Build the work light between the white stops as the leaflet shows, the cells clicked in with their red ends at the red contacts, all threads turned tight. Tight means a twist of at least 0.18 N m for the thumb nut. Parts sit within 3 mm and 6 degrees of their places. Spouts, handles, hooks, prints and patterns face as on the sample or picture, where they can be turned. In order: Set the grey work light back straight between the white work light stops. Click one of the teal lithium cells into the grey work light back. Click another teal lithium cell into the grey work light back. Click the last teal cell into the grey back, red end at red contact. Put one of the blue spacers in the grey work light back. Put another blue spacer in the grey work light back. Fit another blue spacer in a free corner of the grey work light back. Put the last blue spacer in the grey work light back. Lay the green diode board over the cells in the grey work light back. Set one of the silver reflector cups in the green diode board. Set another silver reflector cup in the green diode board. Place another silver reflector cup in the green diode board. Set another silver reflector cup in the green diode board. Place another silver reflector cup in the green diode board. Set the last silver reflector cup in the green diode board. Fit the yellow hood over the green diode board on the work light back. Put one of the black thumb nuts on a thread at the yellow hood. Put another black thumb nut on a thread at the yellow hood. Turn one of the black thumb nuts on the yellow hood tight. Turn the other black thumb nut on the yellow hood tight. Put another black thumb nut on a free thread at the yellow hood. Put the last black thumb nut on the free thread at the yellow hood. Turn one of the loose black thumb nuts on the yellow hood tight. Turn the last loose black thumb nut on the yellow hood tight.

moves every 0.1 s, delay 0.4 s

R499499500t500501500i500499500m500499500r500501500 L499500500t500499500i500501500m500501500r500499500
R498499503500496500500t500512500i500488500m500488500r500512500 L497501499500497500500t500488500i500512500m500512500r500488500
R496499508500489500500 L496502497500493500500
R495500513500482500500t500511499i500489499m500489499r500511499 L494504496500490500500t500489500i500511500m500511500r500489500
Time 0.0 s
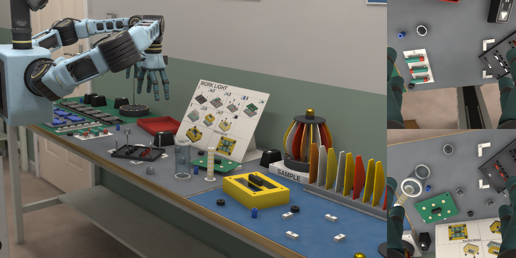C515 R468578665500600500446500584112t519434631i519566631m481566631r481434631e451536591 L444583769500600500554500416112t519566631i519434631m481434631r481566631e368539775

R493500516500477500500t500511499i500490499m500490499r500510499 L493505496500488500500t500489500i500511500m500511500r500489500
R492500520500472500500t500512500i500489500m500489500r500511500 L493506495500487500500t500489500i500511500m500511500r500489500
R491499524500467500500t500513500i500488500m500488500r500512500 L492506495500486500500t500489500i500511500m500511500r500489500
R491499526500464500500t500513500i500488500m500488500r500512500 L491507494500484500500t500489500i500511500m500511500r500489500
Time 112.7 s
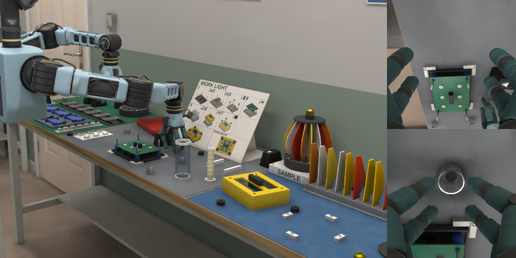C515 R484641720501600500566500425033t519475631i519525631m481524631r481476631e456575649 L419601750500600500579500561080t519548631i519452631m481452631r481548631e349543781

hold
R498499499t500510500i500489500m500489500r500510500
Rt500504499i500495499m500495499r500505499
Rt500504500i500497500m500497500r500504500
Rt500500499i500501500m500495500r500505500
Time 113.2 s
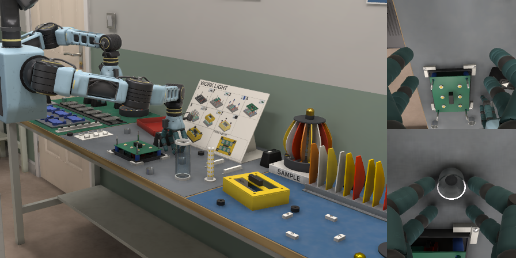C515 R484643720500600500567500425033t519475631i519525631m481525631r481475631e456576650 L419601750500600500579500561080t519548631i519452631m481452631r481548631e349543781

Rm500496500r500504500
Rm500496500r500504500
Rt500504499i500493498m500496498r500504498
R499498499t500509498i500485496m500490496r500510496
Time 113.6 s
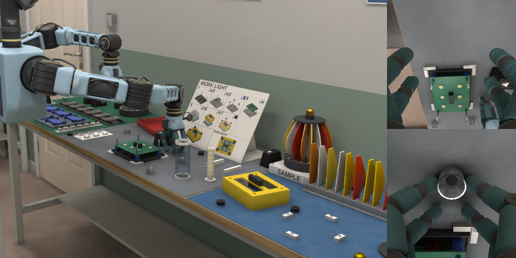C515 R483643720500600500567500425026t519479631i519521631m481519631r481481631e456576649 L419601750500600500579500561080t519548631i519452631m481452631r481548631e349543781

R499491499t500513496i500479493m500484493r500516493
R497481499i500480493
R490467496t500513495i500480492m500491496r500509496
R480455492
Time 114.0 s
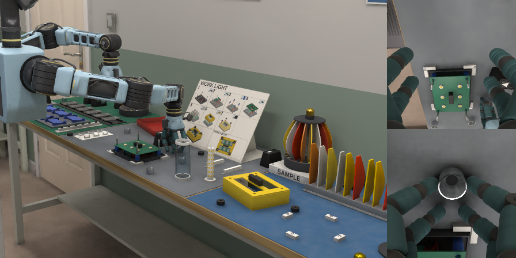C515 R483643720500600500567500425026t519480631i519522631m481515630r481485630e456576649 L419601750500600500579500561080t519548631i519452631m481452631r481548631e349543781

R464449486500500501500
R449450480500501501500
R435462474
R426477471
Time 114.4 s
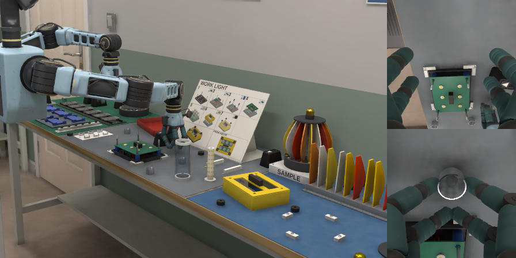C515 R483638720501600500567500425022t519481630i519520631m481506627r481494627e456574648 L419601750500600500579500561080t519548631i519452631m481452631r481548631e349543781

R422492469499501501500
R424504470
R439516476
R458523483
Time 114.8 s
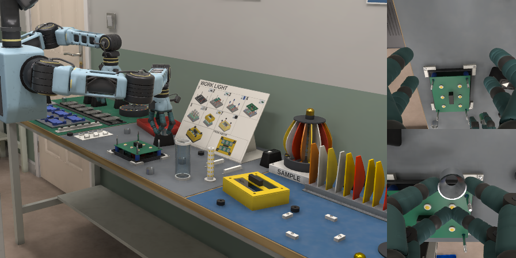C515 R469622714501600501566500425022t519482630i519520631m481506627r481494627e458568638 L419601750500600500579500561080t519548631i519452631m481452631r481548631e349543781

R477520491
hold
hold
hold
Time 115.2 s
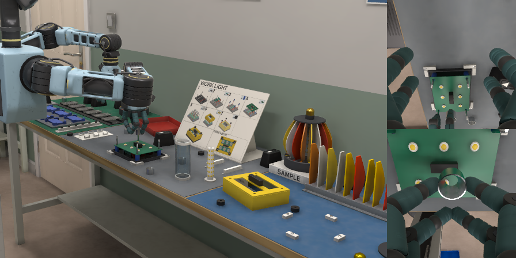C515 R446622704501600501566500425022t519482630i519520631m481506627r481494627e458569629 L419601750500600500579500561080t519548631i519452631m481452631r481548631e349543781

hold
hold
R500502501
R501505502
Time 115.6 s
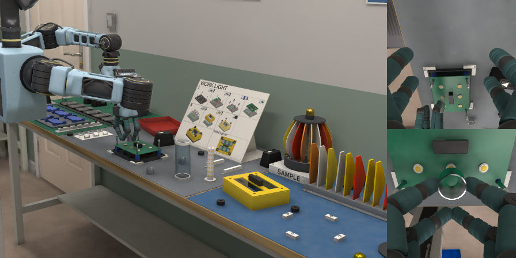C515 R440627702500600500565500424022t519482630i519520631m481506627r481494627e458571628 L419601750500600500579500561080t519548631i519452631m481452631r481548631e349543781

R502506502
R501505502
R500507501
R500510500
R500512500
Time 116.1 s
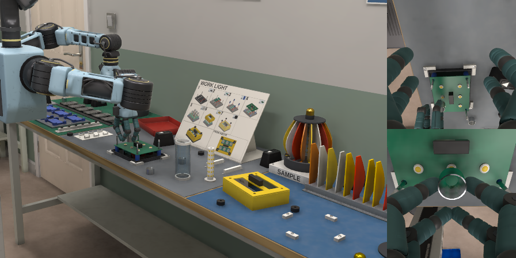C515 R440628702500600500565500424022t519482630i519520631m481506627r481494627e458572628 L419601750500600500579500561080t519548631i519452631m481452631r481548631e349543781

R500511500
R499509500
R499507500e501498500
R499505500e501498500
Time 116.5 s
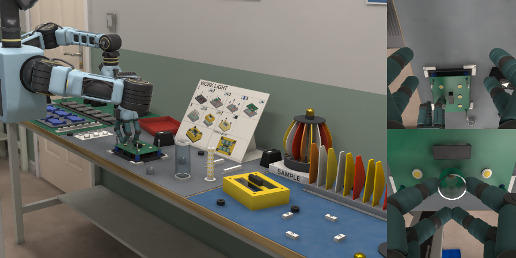C515 R441630703500600500565500424022t519482630i519520631m481506627r481494627e458573629 L419601750500600500579500561080t519548631i519452631m481452631r481548631e349543781

R499503500
hold
R499501499
hold
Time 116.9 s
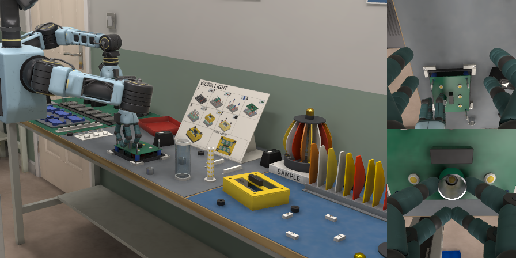C515 R441634703500600500566500424022t519482630i519520631m481506627r481494627e458574629 L419601750500600500579500561080t519548631i519452631m481452631r481548631e349543781

hold
Rt500506498i500489496m500496498r500504498
R499501500500501500500t500501500i500501500m500499500r500499500
Rt500498500i500502500m500502500r500498500
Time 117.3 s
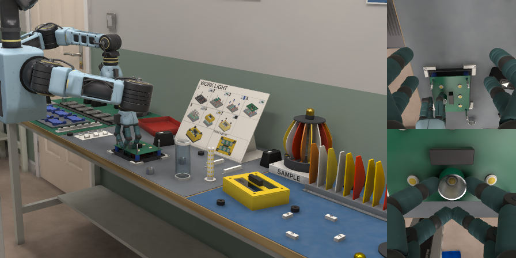C515 R441635703500600500565500424022t519482630i519520631m481506627r481494627e458573629 L419601750500600500579500561080t519548631i519452631m481452631r481548631e349543781

Rt500496500i500504500m500504500r500496500
Rt500494500i500505500m500512501r500489501
R499498499t500494500i500505500m500514503r500487503
R499491499t500498500i500501500m500512503r500488503
R501483499500501500500m500508502r500491502
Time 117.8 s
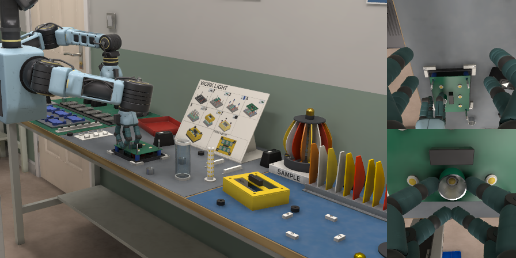C515 R441635703500600500565500424025t519480630i519522631m481507627r481492627e458573629 L419601750500600500579500561080t519548631i519452631m481452631r481548631e349543781

R509474498500511500500m500505501
R521468496500524500500t500501501m500503501r500497501
R536469493500541500500r500498501
R549475491500554500500
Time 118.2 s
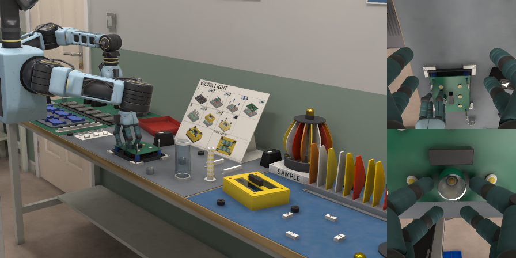C515 R441634703500600500565500424036t519474630i519526631m481519630r481481630e458573629 L419601750500600500579500561080t519548631i519452631m481452631r481548631e349543781

R557484490500562500500m500501500
R562491489500566500500
R565496489500567499500
R567500489499566499500
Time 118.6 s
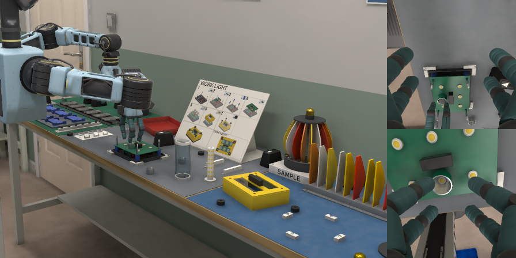C515 R447625702500600500546500411034t519475631i519525631m481524631r481476631e458570626 L419601750500600500579500561080t519548631i519452631m481452631r481548631e349543781

R566510488499564499500
R562521488499559499500e501503510
R545531491500544499500
R527533494500527498500
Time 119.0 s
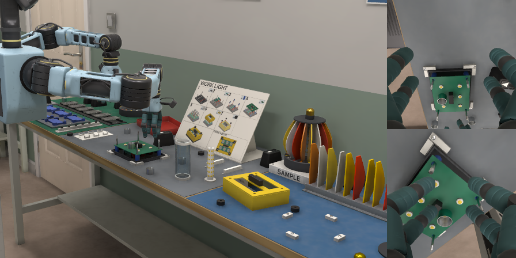C515 R467621699499600501476500403034t519475631i519525631m481525631r481475631e458569623 L419601750500600500579500561080t519548631i519452631m481452631r481548631e349543781

R512525497
hold
R500505500500501499500
hold
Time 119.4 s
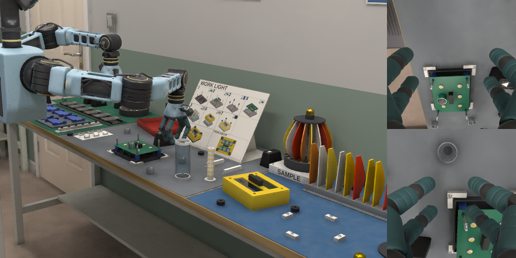C515 R487626696498600500421499438034t519475631i519525631m481525631r481475631e458570625 L419601750500600500579500561080t519548631i519452631m481452631r481548631e349543781

hold
hold
R497502498
R496504496
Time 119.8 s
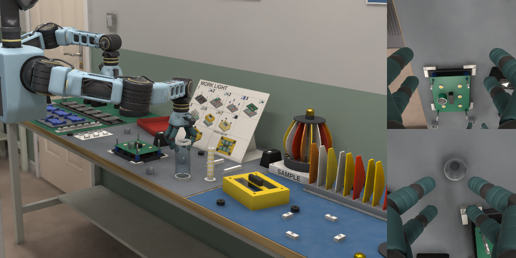C515 R491633696500600500415500447034t519475631i519525631m481525631r481475631e458571626 L419601750500600500579500561080t519548631i519452631m481452631r481548631e349543781

R496505496
R497505497
R498508498
R498511499
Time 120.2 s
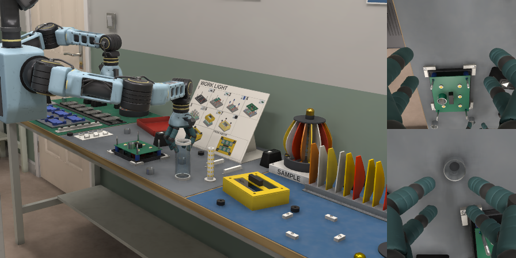C515 R490633695500600500415500447034t519475631i519525631m481525631r481475631e458572626 L419601750500600500579500561080t519548631i519452631m481452631r481548631e349543781

R498516499
R498518499
R499516500
R499512500
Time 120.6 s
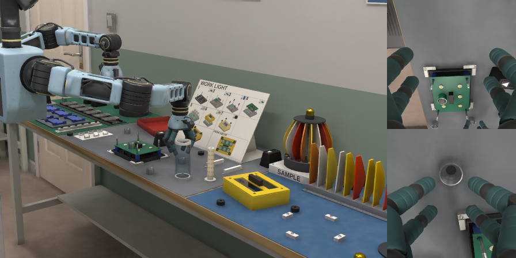C515 R490636694500600500415500447034t519475631i519525631m481525631r481475631e457572625 L419601750500600500579500561080t519548631i519452631m481452631r481548631e349543781

hold
hold
hold
hold
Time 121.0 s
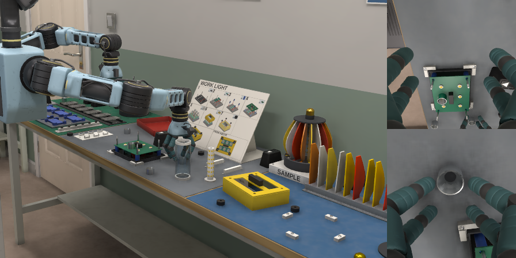C515 R490641694500600500415500447034t519475631i519525631m481525631r481475631e457574625 L419601750500600500579500561080t519548631i519452631m481452631r481548631e349543781

Rt500506500i500495500m500494500r500506500
Ri500489500m500489500r500511500
Rt500506500r500505500
Rt500501500i500501500m500495500r500506500
Rt500505499i500496499m500498499r500504499
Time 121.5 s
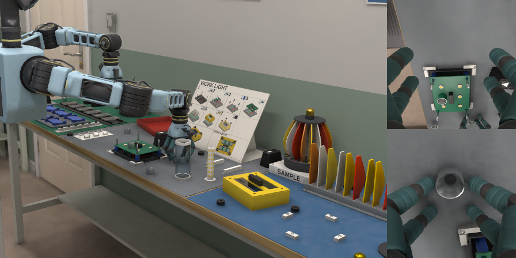C515 R490643694500600500415500447033t519476631i519525631m481525631r481475631e457575626 L419601750500600500579500561080t519548631i519452631m481452631r481548631e349543781

Rt500510497i500488496m500492497r500511496
Rt500513495i500479492m500485493r500516493
R499498500t500514495i500477491m500485493r500516493
R499492500t500514495i500476491m500489495
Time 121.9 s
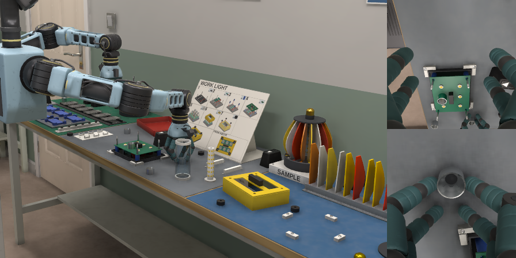C515 R490643694500600500415500447026t519479632i519521632m481515631r481483631e457575626 L419601750500600500579500561080t519548631i519452631m481452631r481548631e349543781

R498484501
R495471503500504499500i500477491
R491460507500509499500
R484448513500519500500
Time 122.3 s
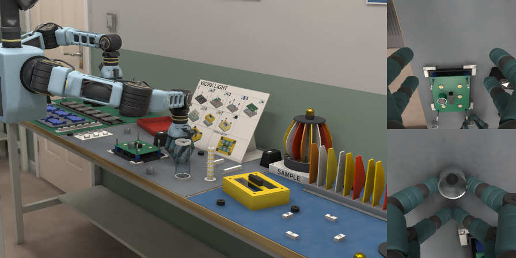C515 R490643694500600500415500447022t519482631i519520631m481506627r481494627e457575626 L419601750500600500579500561080t519548631i519452631m481452631r481548631e349543781

R477443520499528500500
R469446528500540500500
R461457533500550500500
R456475536500557500500
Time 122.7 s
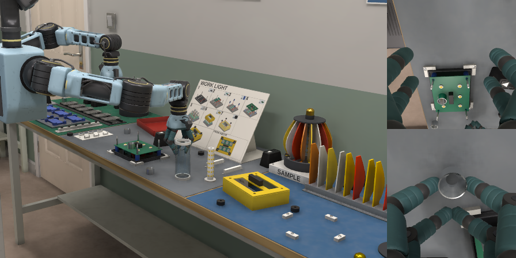C515 R488633695501600501412501453022t519482631i519520631m481506627r481494627e457572625 L419601750500600500579500561080t519548631i519452631m481452631r481548631e349543781

R454494536500560500500
R454513534500560500500
R457526531500556500500e498512527
R464531524500546501500e497514522
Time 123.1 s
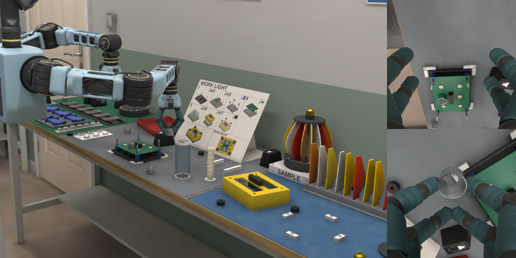C515 R478617704501600500400501496022t519482631i519520631m481506627r481494627e458568629 L419601750500600500579500561080t519548631i519452631m481452631r481548631e349543781

R473528517501534501500e497512516
R484519509501520500500
R491509504
hold
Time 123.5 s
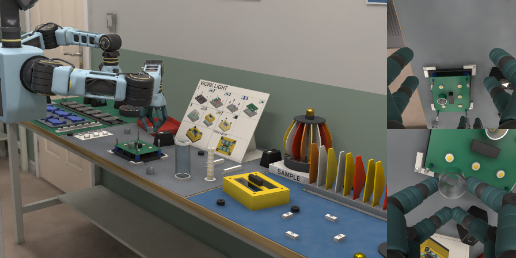C515 R464621715501600499418501558022t519482631i519520631m481506627r481494627e458570638 L419601750500600500579500561080t519548631i519452631m481452631r481548631e349543781

hold
hold
hold
hold
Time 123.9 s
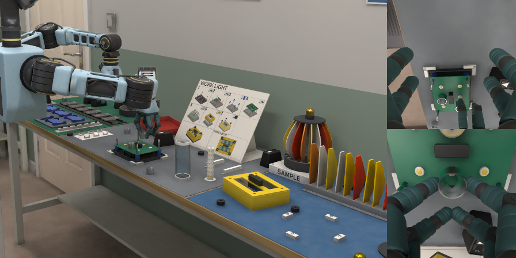C515 R459627718501600500434501575022t519482631i519520631m481506627r481494627e457573642 L419601750500600500579500561080t519548631i519452631m481452631r481548631e349543781

hold
R500499499
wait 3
R500502499500500501500
R500504500
R500509500
R500513500
R499515499
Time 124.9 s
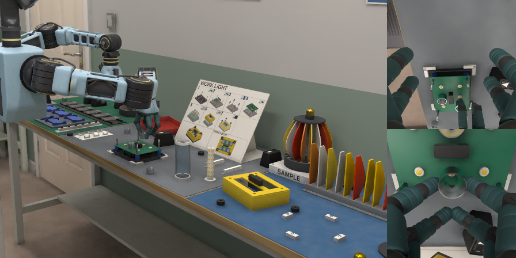C515 R459627718501600500434501575022t519482631i519520631m481506627r481494627e457573642 L419601750500600500579500561080t519548631i519452631m481452631r481548631e349543781

R499513499
R499510500
R499507500
R499505500
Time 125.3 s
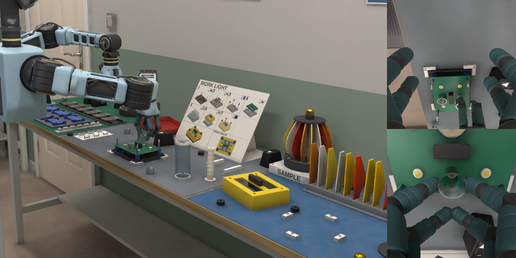C515 R459630718500600500434500575022t519482631i519520631m481506627r481494627e457574642 L419601750500600500579500561080t519548631i519452631m481452631r481548631e349543781

R499503500
hold
hold
Rt500507498i500488496m500496498r500504498
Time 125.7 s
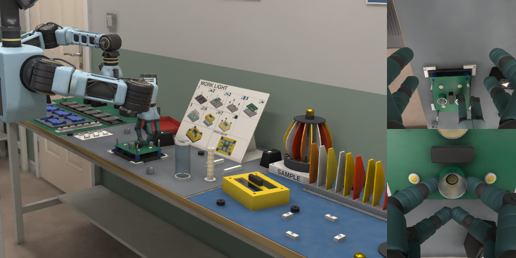C515 R459634718500600500434500575022t519482631i519520631m481506627r481494627e457576642 L419601750500600500579500561080t519548631i519452631m481452631r481548631e349543781

R499501500500501500500t500501500i500501500m500501500r500501500
Rt500498500i500502500m500502500r500498500
Rt500496500i500504500m500504500r500496500
R499500499t500493500i500506500m500511502r500488502
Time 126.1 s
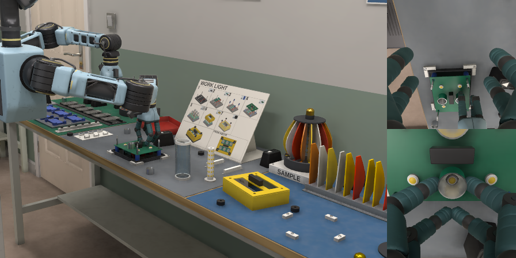C515 R459635718500600500434500575022t519482631i519520631m481506627r481494627e457576642 L419601750500600500579500561080t519548631i519452631m481452631r481548631e349543781

R499498499t500494500m500513503r500486503
R499492499t500498500i500501500m500512503r500487503
R499483498m500508502r500491502
R500472491m500505501
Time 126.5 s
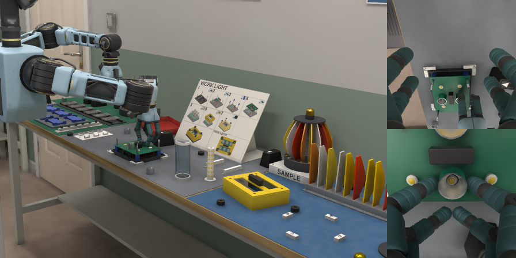C515 R459635718500600500435500576029t519478631i519524632m481510627r481492627e457576642 L419601750500600500579500561080t519548631i519452631m481452631r481548631e349543781

R502464481
R505460464500499500500r500498500
R509461448m500501500
R511470434
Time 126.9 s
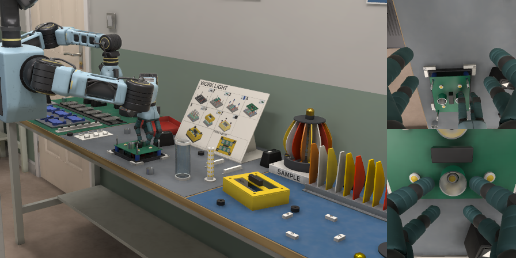C515 R459632718500600500435500576035t519475631i519526632m481522631r481478631e457575642 L419601750500600500579500561080t519548631i519452631m481452631r481548631e349543781

R512482427
R512498424
R511512425
R510528431
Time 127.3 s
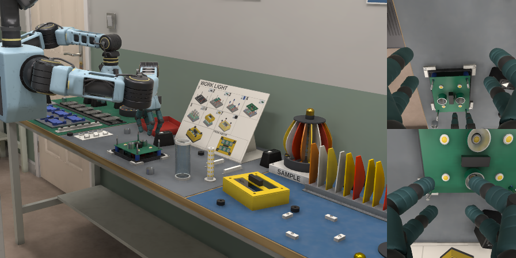C515 R461620706500600500434500575035t519475631i519526632m481524631r481475631e458571632 L419601750500600500579500561080t519548631i519452631m481452631r481548631e349543781

R509538439500499500500
R506539453
R504532466
R502520480
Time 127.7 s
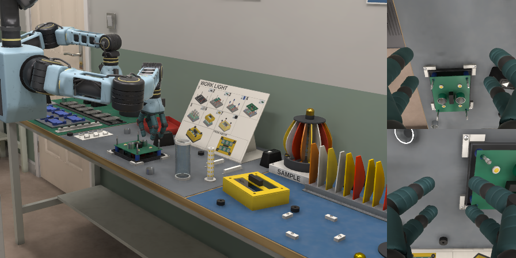C515 R466619682500600501434500575035t519475631i519526632m481525631r481475631e454568609 L419601750500600500579500561080t519548631i519452631m481452631r481548631e349543781

R500510490
hold
hold
hold
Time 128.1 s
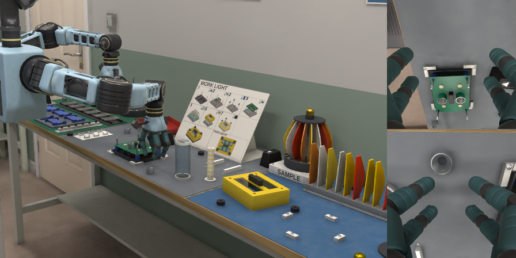C515 R469631667500600501433499575035t519475631i519526632m481525631r481475631e446567595 L419601749500600500579500561080t519548631i519452631m481452631r481548631e349543781

R499501498499500500500
R498504496
R498510497
R498515498
R499519499
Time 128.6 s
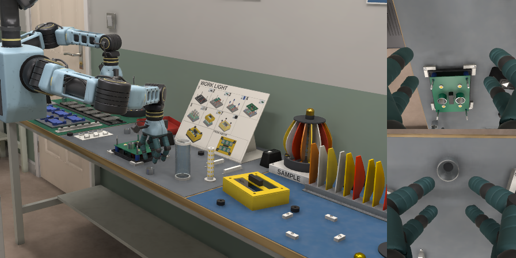C515 R469633665500600501433499575035t519475631i519526632m481525631r481475631e445566593 L419601750500600500579500561080t519548631i519452631m481452631r481548631e349543781

R499520499
R499516500
R498512500
hold
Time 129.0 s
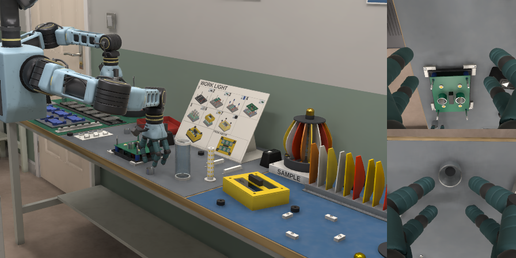C515 R469637664500600500433500574035t519475631i519526632m481525631r481475631e445567593 L419601750500600500579500561080t519548631i519452631m481452631r481548631e349543781

R499503500
hold
hold
hold
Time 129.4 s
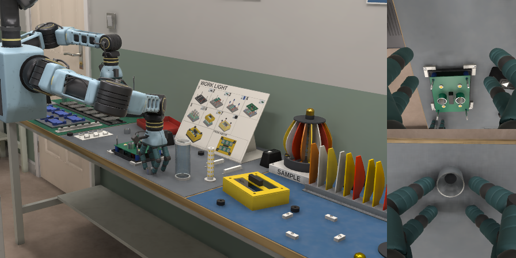C515 R469642664500600500433500575035t519475631i519526632m481525631r481475631e445568594 L419601750500600500579500561080t519548631i519452631m481452631r481548631e349543781

Rt500507499i500493499m500495500r500505500
R498499500500501500500t500502499i500497499m500498500r500501500
Rt500506498i500490497m500492498r500508498
Rt500504500i500495500m500496500r500504500
R499499500t500499501i500501501m500496501
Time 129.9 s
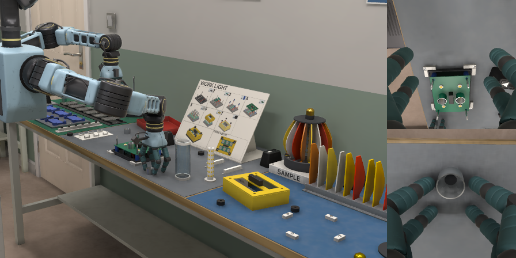C515 R469643664500600500433500575034t519475631i519526632m481524631r481475631e445569594 L419601750500600500579500561080t519548631i519452631m481452631r481548631e349543781

Rm500497501r500502501
Ri500501500m500496501r500503501
R499498500r500504501
R499491500t500504499i500493498m500495498r500504499
